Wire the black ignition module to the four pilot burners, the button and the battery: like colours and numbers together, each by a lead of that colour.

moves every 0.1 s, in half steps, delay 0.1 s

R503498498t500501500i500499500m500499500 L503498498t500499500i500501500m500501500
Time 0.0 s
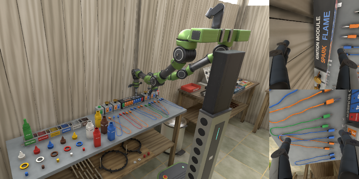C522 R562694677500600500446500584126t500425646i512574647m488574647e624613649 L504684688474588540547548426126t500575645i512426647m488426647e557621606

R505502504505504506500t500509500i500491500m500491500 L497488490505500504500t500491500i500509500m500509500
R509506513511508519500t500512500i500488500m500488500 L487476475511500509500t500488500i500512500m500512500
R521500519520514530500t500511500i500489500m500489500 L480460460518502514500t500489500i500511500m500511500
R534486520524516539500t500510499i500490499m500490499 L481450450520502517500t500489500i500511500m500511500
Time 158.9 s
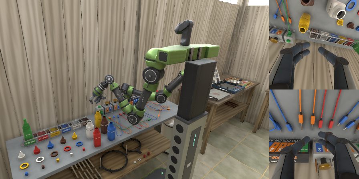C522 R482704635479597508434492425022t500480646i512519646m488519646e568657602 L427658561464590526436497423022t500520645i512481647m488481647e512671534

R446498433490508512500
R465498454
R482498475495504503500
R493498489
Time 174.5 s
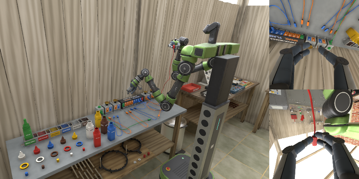C522 R588551631473517405596500473006t500489643i512511646m488513646e618628680 L497658619464590526436497423022t500520645i512481647m488481647e582671591

hold
hold
hold
hold
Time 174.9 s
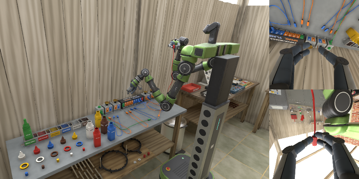C522 R588551631473517405596500473006t500489643i512511646m488513646e618627680 L497658619464590526436497423022t500520645i512481647m488481647e582671591

hold
hold
hold
hold
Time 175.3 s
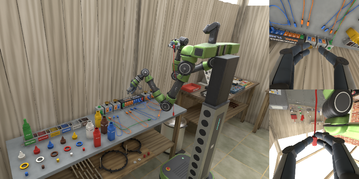C522 R588551631473517405596500473006t500489643i512511646m488513646e618627680 L497658619464590526436497423022t500520645i512481647m488481647e582671591

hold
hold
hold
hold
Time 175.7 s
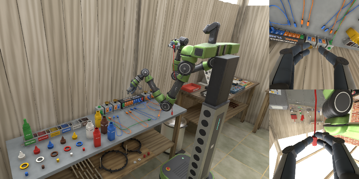C522 R588551631473517405596500473006t500489643i512511646m488513646e618627680 L497658619464590526436497423022t500520645i512481647m488481647e582671591

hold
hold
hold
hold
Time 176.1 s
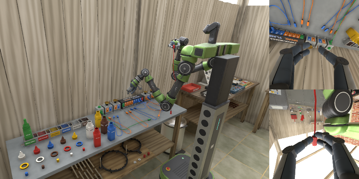C522 R588551631473517405596500473006t500489643i512511646m488513646e618627680 L497658619464590526436497423022t500520645i512481647m488481647e582671591

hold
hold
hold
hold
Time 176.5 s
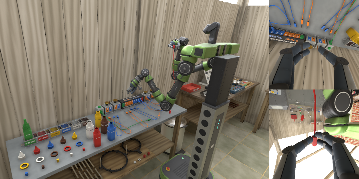C522 R588551631473517405596500473006t500489643i512511646m488513646e618627680 L497658619464590526436497423022t500520645i512481647m488481647e582671591

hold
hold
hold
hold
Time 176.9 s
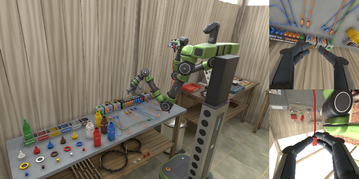C522 R588551631473517405596500473006t500489643i512511646m488513646e618627680 L497658619464590526436497423022t500520645i512481647m488481647e582671591

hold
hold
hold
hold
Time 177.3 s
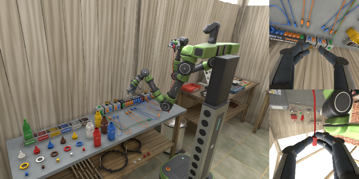C522 R588551631473517405596500473006t500489643i512511646m488513646e618627680 L497658619464590526436497423022t500520645i512481647m488481647e582671591

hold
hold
R504522495504490501500
R505548494508482499500
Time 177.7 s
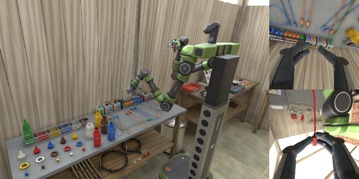C522 R588552631474517405597500474006t500489643i512511646m488513646e618628680 L497658619464590526436497423022t500520645i512481647m488481647e582671591

R511576496513474497500
R524590502517472498500
R544600515520474498500
R561604529523480498500
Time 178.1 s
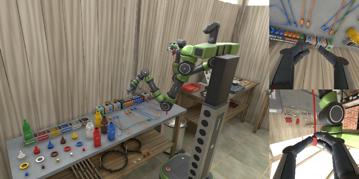C522 R591567631490526404599500489006t500489643i512511646m488513646e625638679 L497658619464590526436497423022t500520645i512481647m488481647e582671591

R574604542521488496500t500517492i500484493m500484494
R579604551516496493500t500520490i500482492m500482493
R576604562507506488500t500522488i500480490m500480491
R571602571495516483500
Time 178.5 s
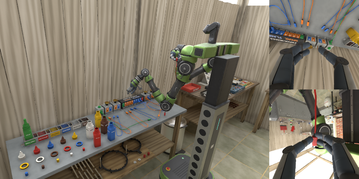C522 R603584638495535407600498494005t500489643i512511646m488513646e639650682 L497658619464590526436497423022t500520645i512481647m488481647e582671591

R565602578482528478500
R560600585473538476500
R558598588471542479500
R556598589473546483500
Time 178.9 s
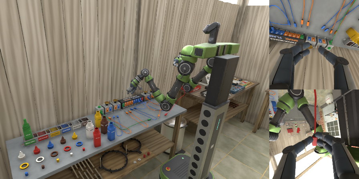C522 R613601653482526405596484477005t500489643i512511646m488513646e666666678 L497658619464590526436497423022t500520645i512481647m488481647e582671591

R555598588479546488500
R552598588486546491500
R546598589497544495500
R538598590505544494500
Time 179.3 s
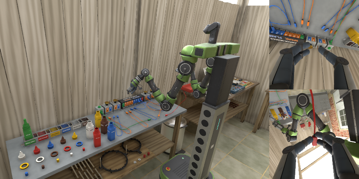C522 R622619669457516411585473454005t500489643i512511646m488513646e687674662 L498658619464590526436497423022t500520645i512481647m488481647e582670591

R522600587517546485500
R502604584529548474500
R475604578536548459500
R456602573540548447500
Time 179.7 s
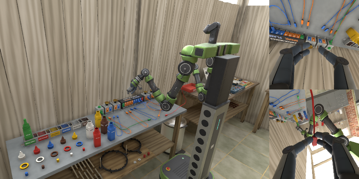C522 R624637684436530429566472430005t500489643i512511646m488513646e692675652 L498658619464590526436497423022t500520645i512481647m488481647e582670591

R445598568539548439500
R442596569536550434500
R443592567528550437500
R447590565521548442500
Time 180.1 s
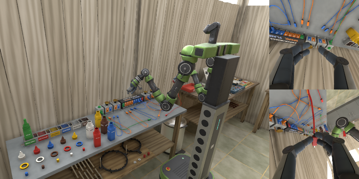C522 R615656697438565457532471410005t500489643i512511646m488513646e689674654 L497658619464590526436497423022t500520645i512481647m488481647e582670591

R453588565516548451500
R457586566512546456500
R463584565510546462500
R464582564506546467500
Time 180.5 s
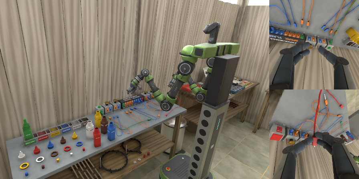C522 R607672709451585479496474403005t500489643i512511646m488513646e682674658 L497658619464590526436497423022t500520645i512481647m488481647e582670591

R467582563505546468500
R467582563502546468500
R468582564498546468500
R468582564494548469500
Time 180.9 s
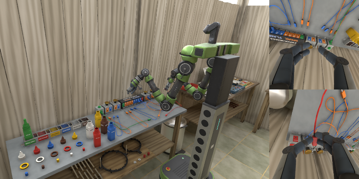C522 R602687721465593492465480408005t500489643i512511646m488513646e674671663 L497658619464590526436497423022t500520645i512481647m488481647e582670591

R470582563493546471500
R471582561493542474500
R473576553494534479500
R478570544496524486500
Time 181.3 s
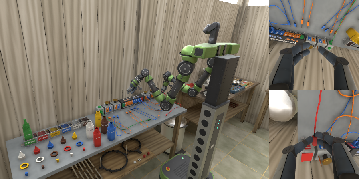C522 R596702732481598495439484422005t500489643i512511646m488513646e662666672 L497658619464590526436497423022t500520645i512481647m488481647e582671591

R482560532498514493500
R488548521
R494528511500502500500
Rt500519490i500482492m500482492
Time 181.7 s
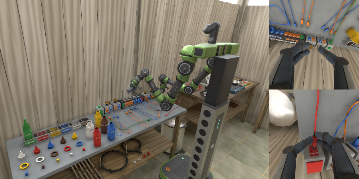C522 R593713738485599495432486428005t500489643i512511646m488513646e657663676 L497658619464590526436497423022t500520645i512481647m488481647e582671591

Rt500514493i500486494m500487494
hold
hold
hold
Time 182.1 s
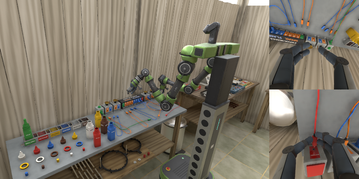C522 R592714738485599495432486428006t500489643i512511646m488513646e657663676 L497658619464590526436497423022t500520645i512481647m488481647e582671591

hold
R500498500
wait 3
R498498506494498495500
R496498512489496491500
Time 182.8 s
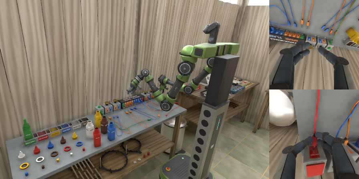C522 R592713738485599495432486428006t500489643i512511646m488513646e656663676 L497658619464590526436497423022t500520645i512481647m488481647e582671591

R491496518
R489498517495498493500
R488498518
R486496517500500500500t500516492i500485493m500486494
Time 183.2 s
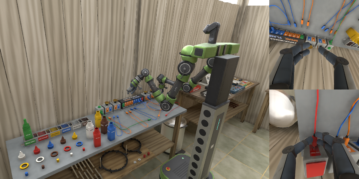C522 R591714741490599489432485428006t500489643i512511646m488513646e652659681 L497658619464590526436497423022t500520645i512481647m488481647e582671591

R482496522t500518491i500483492m500483493
R481498523t500521489i500481491m500481492
Rt500522488i500480490m500481491
hold
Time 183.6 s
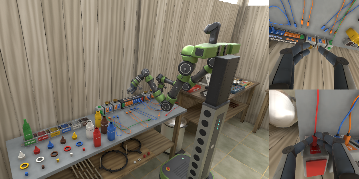C522 R589713743491599488432485428005t500490643i512512646m488513646e649656683 L498658619464590526436497423022t500520645i512481647m488481647e582670591

R496496505t500521489
R504496495
R505496494
hold
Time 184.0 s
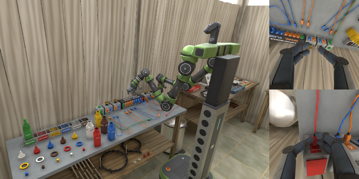C522 R589713743490599489433485428005t500490643i512511646m488513646e651658682 L497658619464590526436497423022t500520645i512481647m488481647e582670591

hold
hold
hold
hold
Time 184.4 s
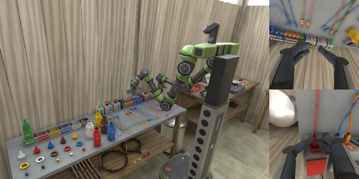C522 R589713743490599489432485428005t500489643i512511646m488513646e651658682 L497658619464590526436497423022t500520645i512481647m488481647e582671591

Rt500515493i500487494m500486494
R503498497t500501499i500499498m500497498
Rt500492502i500507500m500505500
Rt500491503i500508501m500506501
Rt500491503i500508502m500506501
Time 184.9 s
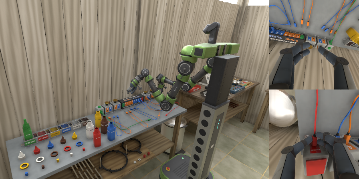C522 R589713742490599489432485428015t500483645i512516646m488516646e651658681 L497658619464590526436497423022t500520645i512481647m488481647e582671591

R503496500t500496501i500504501m500503501 L502502501
R507480498i500501500m500501500 L501516506498502496500
R515458497 L499536514496506492500
R538438495504502501500 L497564523493510487500
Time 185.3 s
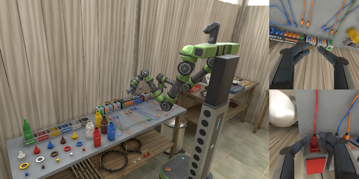C522 R590710742490599489432485428022t500479646i512519647m488519647e652659681 L497661620466591525435497424022t500520645i512481647m488481647e583671591

R562428496506506502500 L495588532489512481500
R589428508512510504500 L494606539486514479500
R606432519515512507500 L493614543485516477500
R615436526519514508500 L492618545485518477500
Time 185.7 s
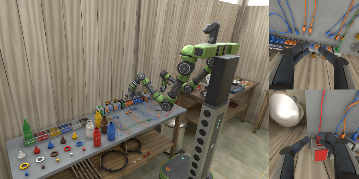C522 R606697744486599498429488431022t500479646i512519647m488519647e660664677 L496681627482596520428501431022t500520645i512481647m488481647e584671592

R618438529519514508500 L492618545485518477500
R619438532519514508500 L493610541485516480500
R617438530519514505500 L494594533487514484500
R617436530517514504500 L495568525492510488500
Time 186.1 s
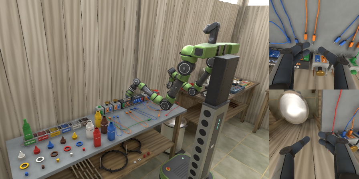C522 R623687749482598509424492435022t500479646i512519647m488519647e671669673 L494698634494599513422504437022t500520645i512481647m488481647e581670595

R615436529516516503500 L499544514493506492500
R617436530515516504500 L499522507
R617436530516516503500
R617438530517516504500
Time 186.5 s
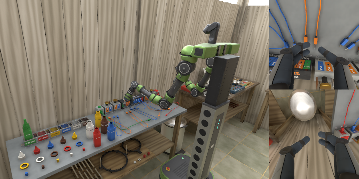C522 R644676755480596520419496442022t500479646i512519647m488519647e678670672 L494704636498600510421505439022t500520645i512481647m488481647e580669596

R615438529519514502500
R614438528519514502500
R611440528519512502500
R598446525516512503500
